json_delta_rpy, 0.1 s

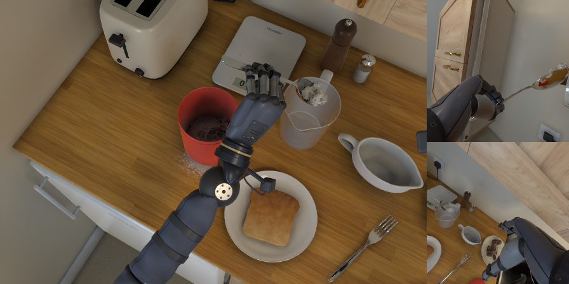R 627 3 412, 0 0 -100, 100 0 0, 96, tips 15 -12 123, 21 106 124, 4 106 125, -13 107 122, -28 104 102. L 714 322 263, 89 44 -9, -33 51 -79, 0, tips 16 -39 124, 21 -52 125, 4 -51 123, -13 -50 121, -28 -50 109. Camera 289 187 995, 33 19 -92, 49 -87 -1

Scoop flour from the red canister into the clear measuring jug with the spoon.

{"left": {"position": {"x": 2.8, "y": -5.5, "z": 4.0}, "rotation": {"roll": 2.8, "pitch": 1.7, "yaw": 0.1}}}
